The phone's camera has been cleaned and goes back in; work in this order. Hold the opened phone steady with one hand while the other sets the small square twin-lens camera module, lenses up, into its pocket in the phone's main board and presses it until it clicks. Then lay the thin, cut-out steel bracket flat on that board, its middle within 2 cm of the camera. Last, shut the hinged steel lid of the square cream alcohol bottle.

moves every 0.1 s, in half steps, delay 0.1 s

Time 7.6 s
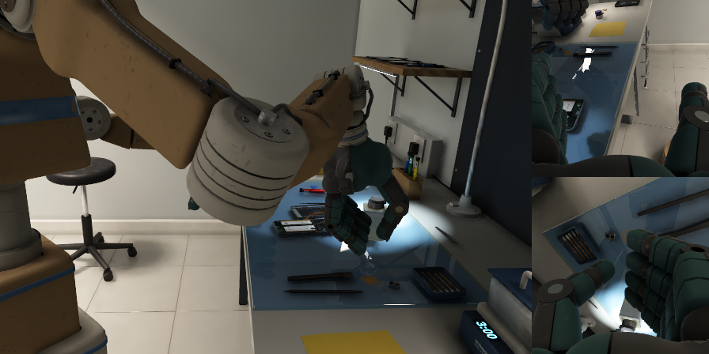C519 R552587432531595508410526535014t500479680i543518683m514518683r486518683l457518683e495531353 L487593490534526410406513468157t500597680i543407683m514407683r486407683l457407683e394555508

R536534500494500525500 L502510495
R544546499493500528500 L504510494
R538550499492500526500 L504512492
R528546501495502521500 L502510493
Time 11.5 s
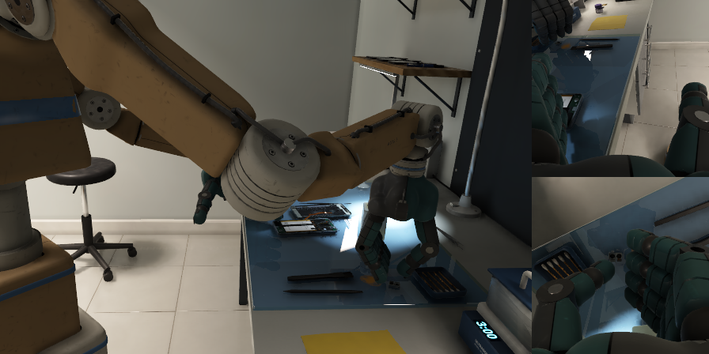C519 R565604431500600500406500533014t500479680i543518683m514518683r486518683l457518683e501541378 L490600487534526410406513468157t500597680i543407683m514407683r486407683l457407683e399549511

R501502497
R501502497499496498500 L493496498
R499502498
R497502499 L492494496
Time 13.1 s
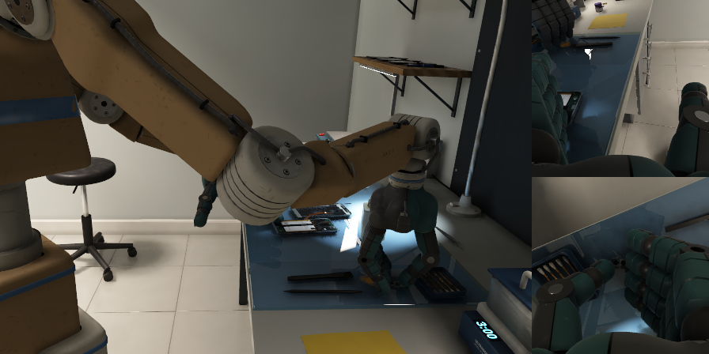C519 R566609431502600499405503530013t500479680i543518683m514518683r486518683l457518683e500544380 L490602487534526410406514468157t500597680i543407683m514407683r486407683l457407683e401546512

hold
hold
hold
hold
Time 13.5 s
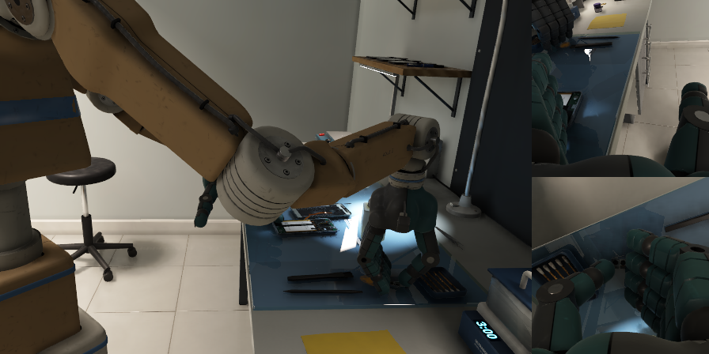C519 R566609431502600499405503530013t500479680i543518683m514518683r486518683l457518683e500544380 L490602488534526409406514469157t500597680i543407683m514407683r486407683l457407683e406539515

R499494503t500501499
R500492506t500505499i500496500m500496500r500496500l500496500
Rt500505500 L487494494
Ri500496500m500496500r500496500l500496500
R497496499t500504500i500496500m500496500r500496500l500496500 L489492493
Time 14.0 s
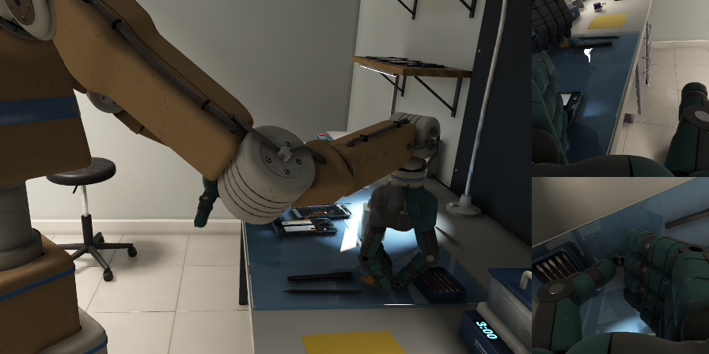C519 R566609432502600499405503530008t500481680i543515683m514515683r486515683l457515683e500544380 L490602488534526409406514469157t500597680i543407683m514407683r486407683l457407683e406539515

Rt500505500i500496500m500496500r500496500l500496500
Rt500505500i500496500m500496500r500496500l500496500
Ri500496500m500496500r500496500l500496500
Rt500501499i500500501m500500501r500500501l500500501
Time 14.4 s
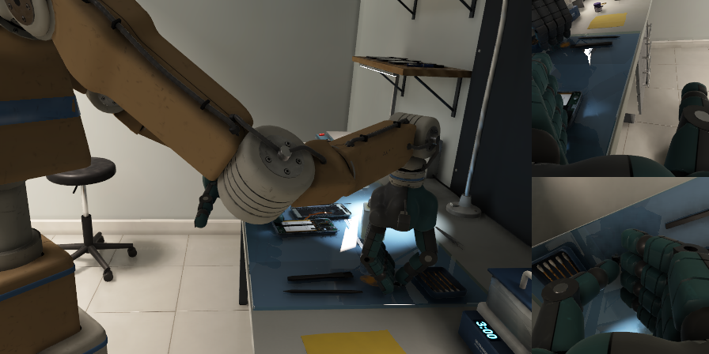C519 R566609432502600499405503530000t500486680i543511683m514511683r486511683l457511683e500544381 L490602488534526410406515469157t500597680i543407683m514407683r486407683l457407683e406540515

Rt500506497i500498499m500498499r500498499l500498499
Rt500513494i500495498m500495498r500495498l500495498
Rt500517492i500493497m500493497r500493497l500493497
Rt500516493
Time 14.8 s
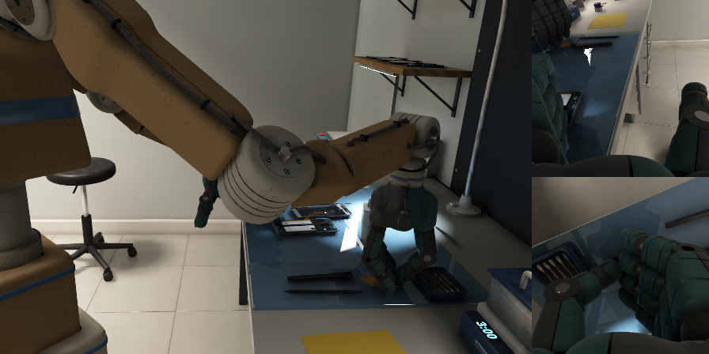C519 R566609432502600499405503530000t500488679i543509683m514509683r486509683l457509683e500544381 L490602488534526410406515469157t500597680i543407683m514407683r486407683l457407683e406540515

R497492499
R496484501501500497500 Ll500501500
R492472507502498493500
R486460515504494486500
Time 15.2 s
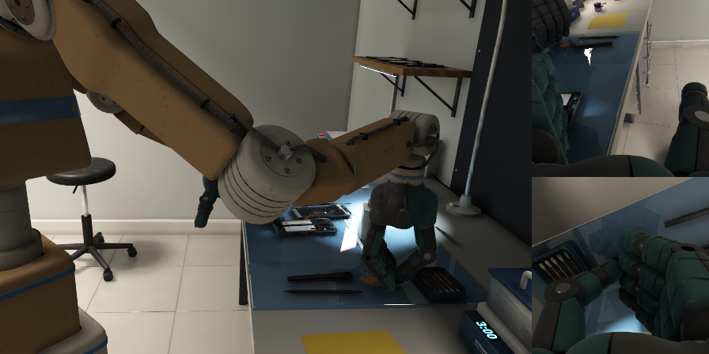C519 R566606433505600500405505530000t500489679i543509683m514509683r486509683l457509683e500543379 L490602488534526410406515469157t500597680i543407684m514407684r486407684l457407684e406540515

R478454533507488478500
R467454550509484471500
R457462566512482468500
R453472576515482469500
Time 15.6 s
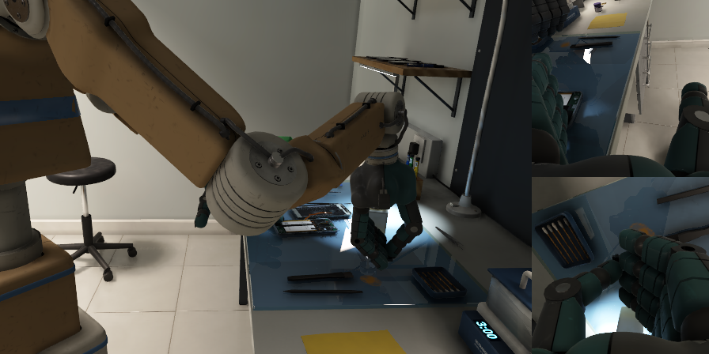C519 R561598441521597506404520522000t500489679i543509683m514509683r486509683l457509683e497544374 L490602488534526410406515469157t500597680i543407684m514407684r486407684l457407684e406540515

R450480586512484475500
R449484590510484481500
R450486592508484493500 L488492496
R452488591503484501500
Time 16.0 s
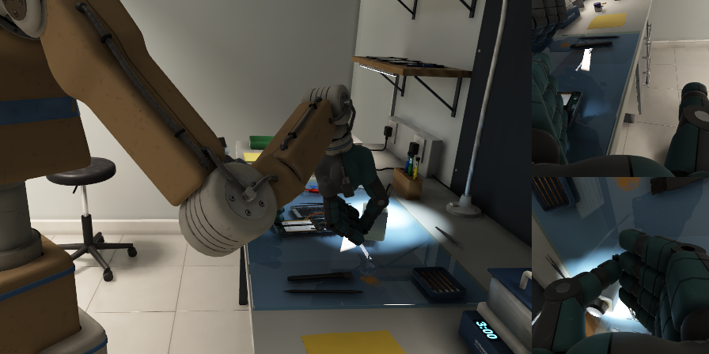C519 R550594462536592519407534511000t500489679i543509683m514509683r486509683l457509683e487558382 L490602488534526410406514469157t500597680i543407683m514407683r486407683l457407683e406539515

R452490593496484508500
R452494591493484515500 L487494494e505492502
R457498587485482524500 Ll500500501e505492502
R461502582476480529500
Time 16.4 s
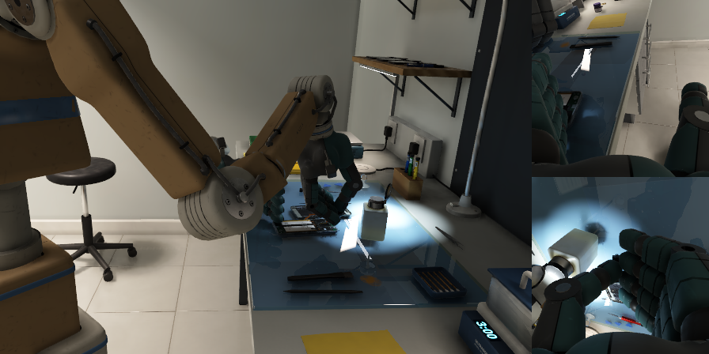C519 R541594480526595518404527500000t500489679i543509683m514509683r486509683l457509683e484562400 L490602488534526409406515469157t500597680i543407683m514407683r486407683l457407683e406539515

R469506568475482530500
R476510551478484527500
R483510529484488521500
R489508512491494512500
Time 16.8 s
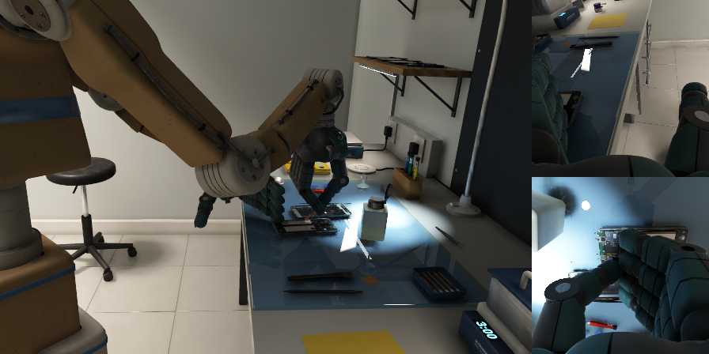C519 R535596493503600503401504484000t500489679i543509683m514509683r486509683l457509683e487556425 L490603488534526409406515469157t500597680i543407684m514407684r486407684l457407684e407538515

R494502502497498503500
hold
L487492494l500501500
Ll500501500
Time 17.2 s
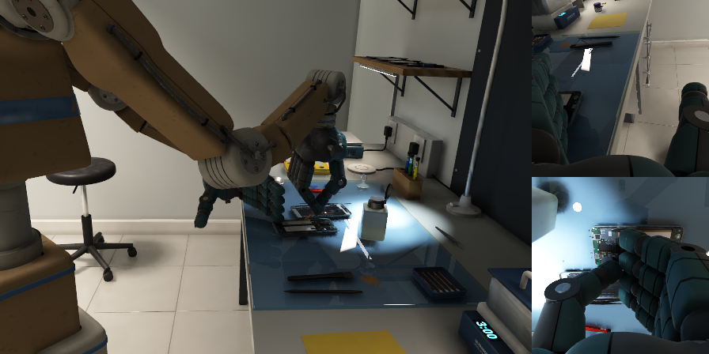C519 R534597494500600500402500482000t500489679i543509683m514509683r486509683l457509683e488554430 L490603488534526410406515469157t500597680i543407684m514407684r486407684l457407684e407538515

Ll500501500
Ll500499500
R500500500501500502500
R507504502503500508500
R516510503503502516500
R525518504506502523500
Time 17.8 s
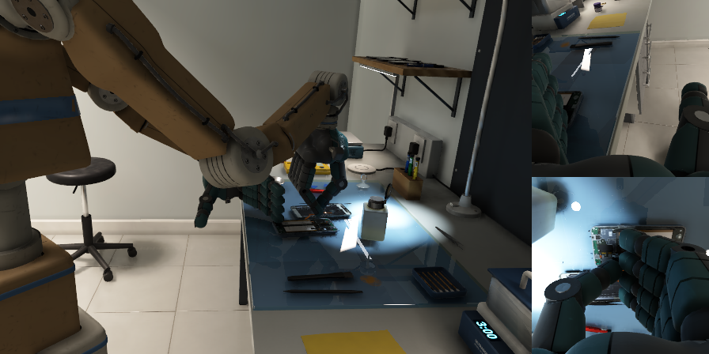C519 R536599494496600501402497482000t500489679i543509683m514509683r486509683l457509683e491551430 L490603488534526410406515469157t500597680i543407684m514407684r486407684l457407684e406538515

R527522505509502525500
R522522503507502521500
R513518500505502513500
R502512499
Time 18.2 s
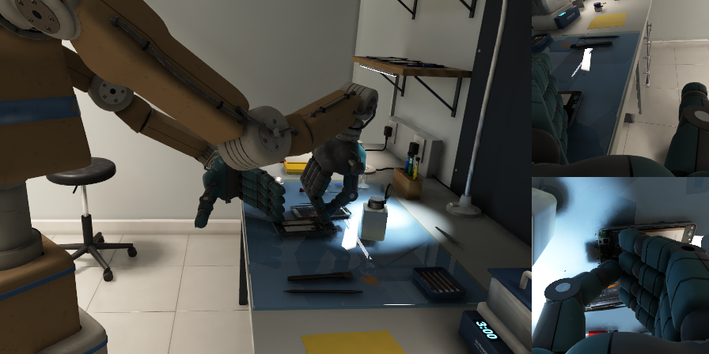C519 R541604495480598505403482483000t500489679i543509683m514509683r486509683l457509683e496544432 L490603488534526410406515469157t500597680i543407684m514407684r486407684l457407684e406538515

R497506499502500499500
R497500499502500499500
hold
hold
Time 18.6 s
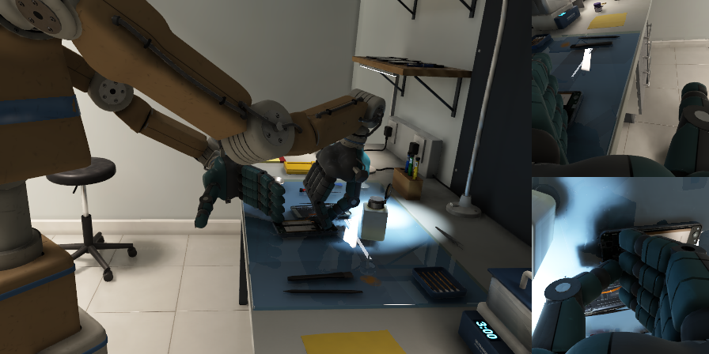C519 R542606496478597507404479483000t500489679i543509683m514509683r486509683l457509683e497543433 L490603488534526410406515469157t500597680i543407684m514407684r486407684l457407684e406538515

hold
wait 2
R494496500
hold
hold
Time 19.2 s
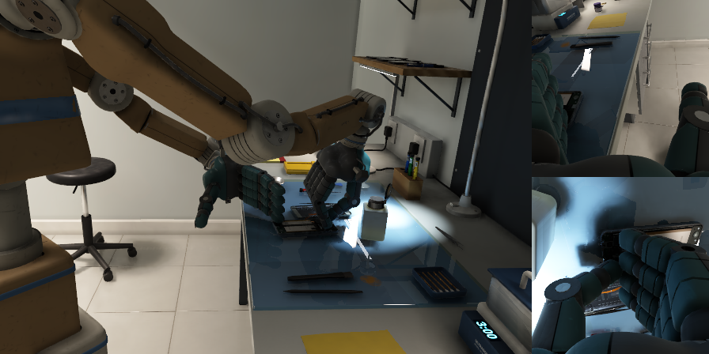C519 R542606496478597507404479483000t500489679i543509683m514509683r486509683l457509683e497543433 L490603488534526410406515469157t500597680i543407684m514407684r486407684l457407684e406539515

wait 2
R497498497
R497500497
R496500499
R496500499
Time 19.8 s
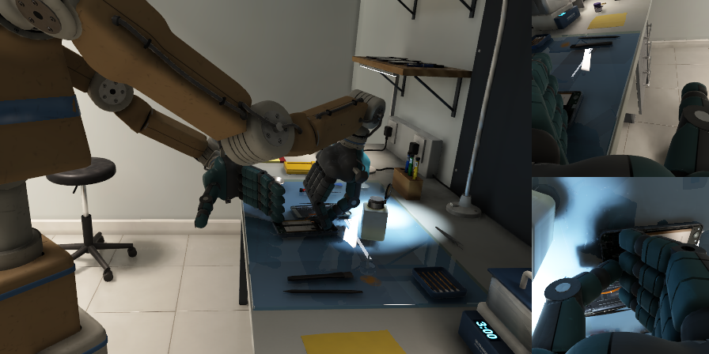C519 R542607496478597507404479483000t500489679i543509683m514509683r486509683l457509683e497543433 L490603488534526410406515469157t500597680i543407684m514407684r486407684l457407684e406539515

hold
R496500499
R496496499 Ll500500499e505490502
hold
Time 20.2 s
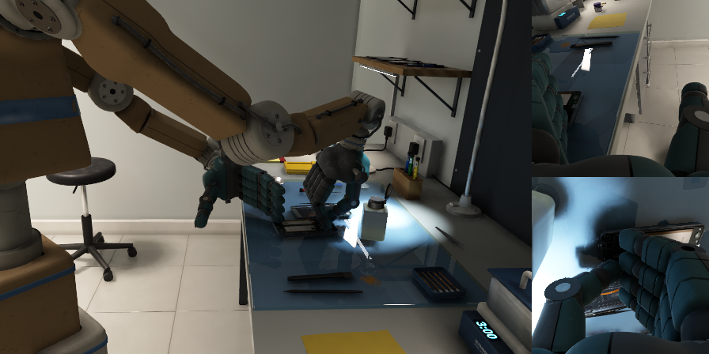C519 R542607496478597507404479483000t500489679i543509683m514509683r486509683l457509683e497543433 L490603488534526410406515469157t500597680i543407684m514407684r486407684l457407684e406539515

hold
hold
hold
hold
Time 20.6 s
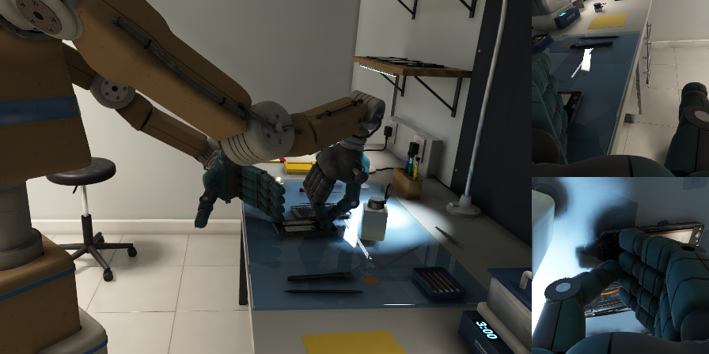C519 R542607496478597507404479483000t500489679i543509683m514509683r486509683l457509683e497543433 L490603488534526409406515469157t500597680i543407683m514407683r486407683l457407683e407537516

hold
R497494497
R499494498
R504496499
R503496497
R502494493499500498500 Ll500501500
